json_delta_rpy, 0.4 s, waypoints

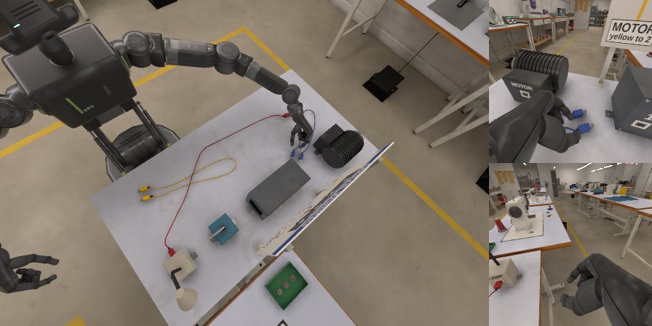R 538 -362 193, 33 52 -79, 85 -53 1, 12, tips 15 28 125, 15 66 126, 7 44 74, -10 40 66, -22 39 60. L 670 561 50, 31 -53 -79, -84 -54 3, 12, tips 15 -27 125, 15 -65 125, 6 -44 74, -10 -40 66, -21 -39 60. Base. Camera 806 38 928, -23 30 -93, 64 76 9

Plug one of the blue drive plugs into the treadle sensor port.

{"right": {"position": {"x": 0.0, "y": 0.1, "z": -0.1}, "thumb": {"thumb_x": -0.1, "thumb_y": 0.1, "thumb_z": 0.0}, "index": {"index_x": -0.1, "index_y": -0.3, "index_z": 0.0}, "middle": {"middle_x": -0.1, "middle_y": 0.1, "middle_z": -0.6}, "ring": {"ring_x": 0.0, "ring_y": 0.0, "ring_z": 0.2}, "little": {"little_x": 0.2, "little_y": 0.0, "little_z": 0.0}}, "left": {"position": {"x": 13.2, "y": -22.1, "z": -33.1}, "grip": 0.13, "thumb": {"thumb_x": 0.0, "thumb_y": 0.1, "thumb_z": 0.0}, "index": {"index_x": -0.3, "index_y": -0.5, "index_z": 0.0}, "middle": {"middle_x": -0.1, "middle_y": 0.2, "middle_z": 0.2}, "little": {"little_x": 0.2, "little_y": -0.2, "little_z": 0.0}}, "base": {"forward": 0.1, "left": 0.0, "turn_left": 0.0}}
